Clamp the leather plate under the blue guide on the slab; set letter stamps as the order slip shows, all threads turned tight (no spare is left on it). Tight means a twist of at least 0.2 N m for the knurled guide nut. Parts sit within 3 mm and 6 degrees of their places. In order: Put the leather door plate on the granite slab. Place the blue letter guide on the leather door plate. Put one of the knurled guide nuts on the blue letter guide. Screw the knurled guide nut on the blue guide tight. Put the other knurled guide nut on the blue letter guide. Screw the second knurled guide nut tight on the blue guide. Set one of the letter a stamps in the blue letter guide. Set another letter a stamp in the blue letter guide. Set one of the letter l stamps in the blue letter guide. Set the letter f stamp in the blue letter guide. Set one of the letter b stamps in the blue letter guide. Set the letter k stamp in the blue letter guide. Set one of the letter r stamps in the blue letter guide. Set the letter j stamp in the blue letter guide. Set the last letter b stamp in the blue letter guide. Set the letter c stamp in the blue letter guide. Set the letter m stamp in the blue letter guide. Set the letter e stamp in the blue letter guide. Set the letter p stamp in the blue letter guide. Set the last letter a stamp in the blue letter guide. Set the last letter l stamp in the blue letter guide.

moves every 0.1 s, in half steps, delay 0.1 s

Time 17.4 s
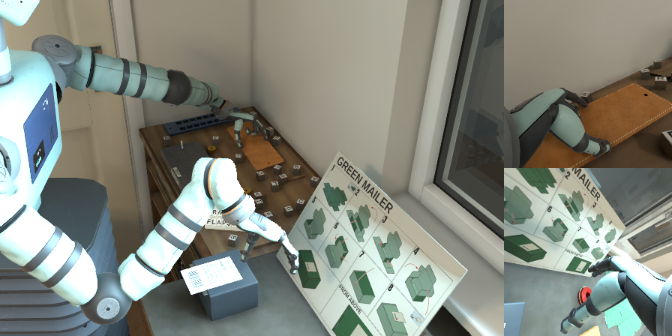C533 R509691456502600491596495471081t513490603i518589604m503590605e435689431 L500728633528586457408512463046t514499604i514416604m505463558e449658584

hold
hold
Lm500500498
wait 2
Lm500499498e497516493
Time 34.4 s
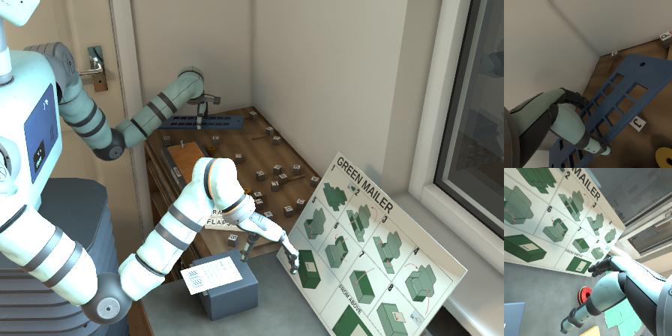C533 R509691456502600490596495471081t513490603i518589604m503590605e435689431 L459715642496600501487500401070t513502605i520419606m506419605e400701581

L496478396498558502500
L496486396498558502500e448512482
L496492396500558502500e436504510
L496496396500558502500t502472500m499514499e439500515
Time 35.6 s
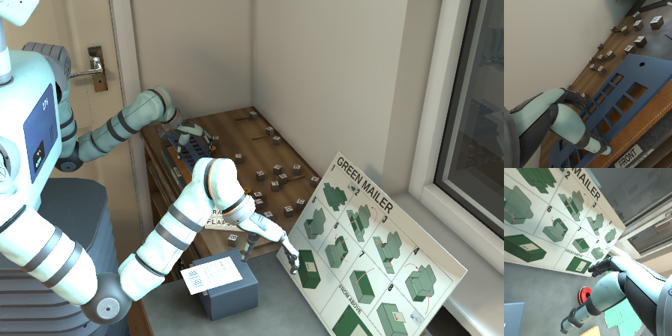C533 R509691456502600491596495471081t513490603i518589604m503590605e435689431 L459712590497600506408500460070t514502605i520419606m505419605e375705576

hold
Lt500471499m500513499
hold
hold
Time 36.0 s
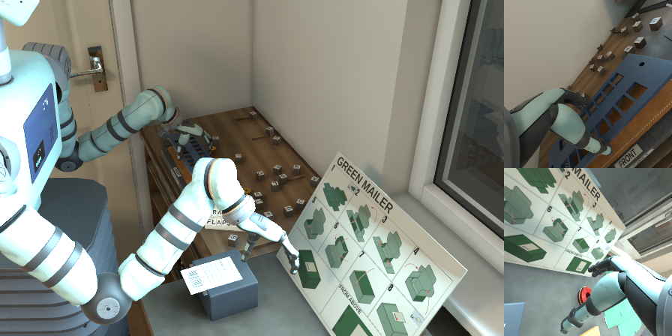C533 R509691456502600491596495471081t513490603i518589604m503590605e435689431 L459712590497600506408500461070t514502605i520419606m505419605e375705576

hold
hold
L500496500
hold
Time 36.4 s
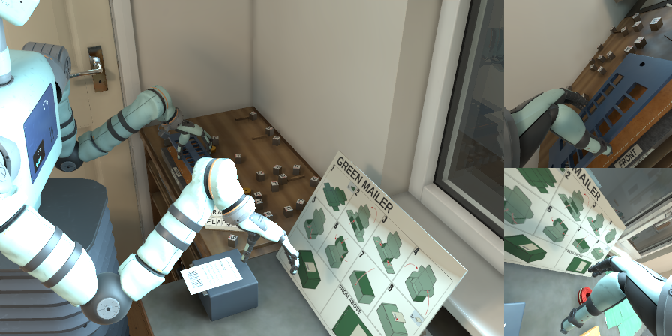C533 R509691456502600491596495471081t513490603i518589604m503590605e435689431 L459712590497600506408500461070t513502605i520419606m505419605e375705576

hold
hold
L496506497502500498500
L496514497504500499500
L496512497
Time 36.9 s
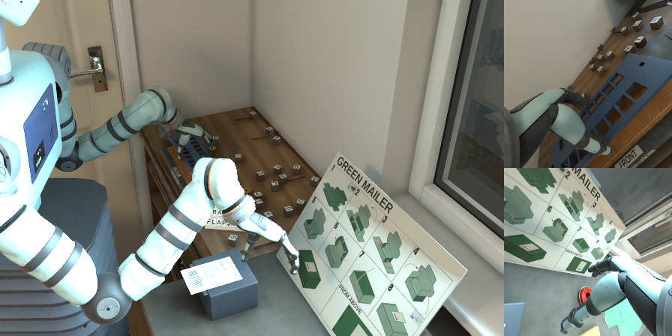C533 R509691456502600491596495471081t513490603i518589604m503590605e435689431 L459713590498600506408500461070t513502605i520419606m505419605e374705576

L496510497
L498508500t499472500
L498506500
hold
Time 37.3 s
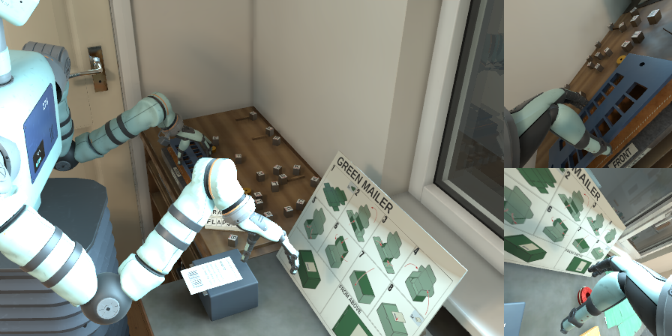C533 R509691456502600491596495471081t513490603i518589604m503590605e435689431 L459717590498600507408501461070t513502605i520419606m505419605e372704576

hold
hold
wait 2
L498504498
L498512498
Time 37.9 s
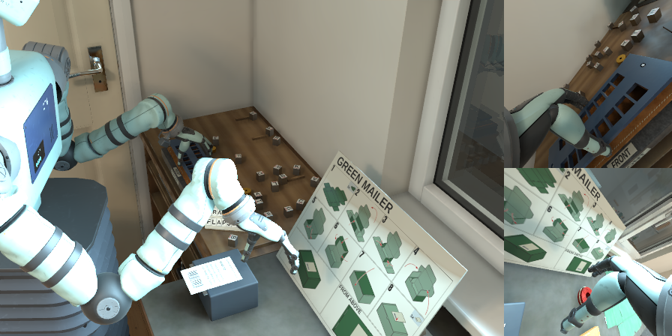C533 R509691456502600491596495471081t513490603i518589604m503590605e435689431 L459718590498600507408501461070t512502605i520419606m505419605e371704576

L498512498
L500506498
L498500498t502472500
hold
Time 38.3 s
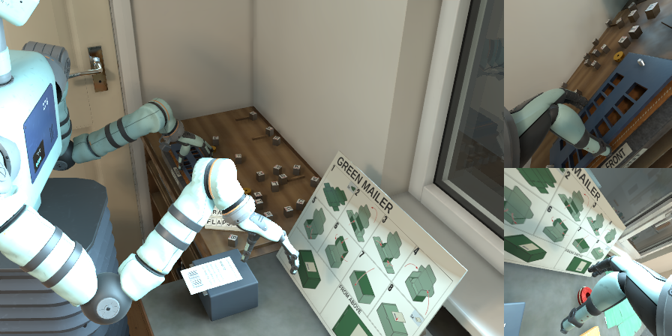C533 R509691456502600491596495471081t513490603i518589604m503590605e435689431 L459721590498600507408501461070t512502605i520419606m505419605e370704577

hold
R483500495500498500500e494506489 L498498500t501479501i500512501m500510500
R467502491500498502500e485510479 Lt500493501i500504501m500503500
R461504490499498504500e480514485 Lt500501500i500499500m500499500
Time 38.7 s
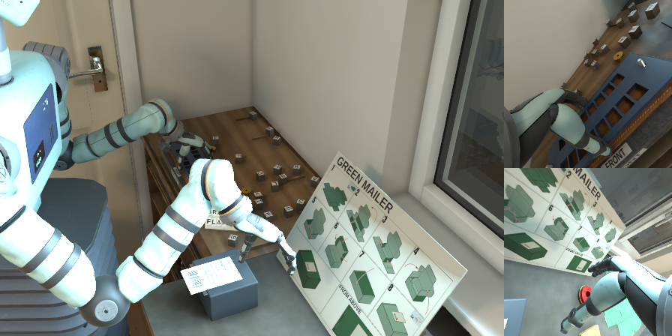C533 R507692456502600490596495472081t513490603i518589604m503590605e435690430 L459721590498600507408501461071t512503605i520419606m505419605e370704577

R463504492499496504500 Li500499500m500498500
R476502496 Lt500501500i500498500m500498500
L500494500t500501500i500498500m500498500
L500478500t500504499i499497500m500493500
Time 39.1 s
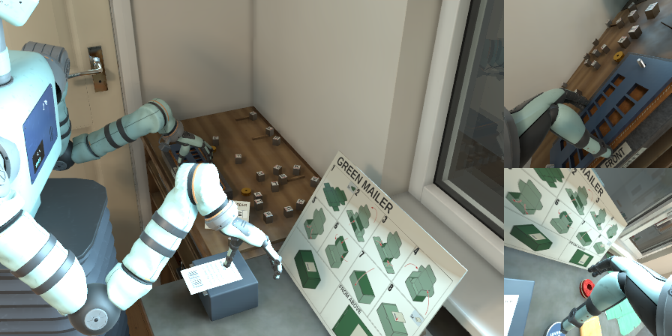C533 R501693454500599490597497474081t513490603i518589604m503590605e430693428 L459721590498600508408501461076t512505605i520416605m505417605e370704577

L498460498t500505499i500495499m500494500
L499440494m500496500e533504495
R498496498 L500430488e548506489
L504440464498498500500e552508480
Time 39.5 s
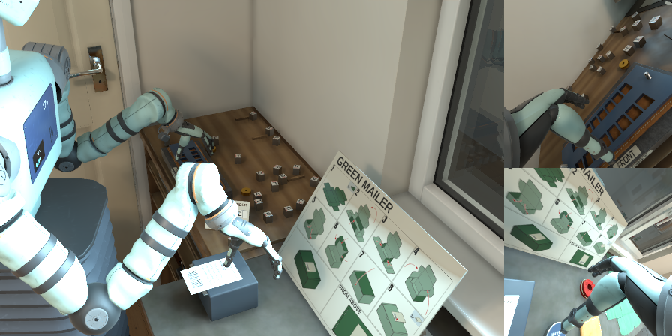C533 R501692454500599490596497474081t513490603i518589604m503590605e431693428 L459711589498600507408501461081t512510604i520412605m505411605e374705576

L510458437494498499500e547506483
L514464413490500498500e546502489
L516466399490500498500e553500486
L516466395490500498500e558498477
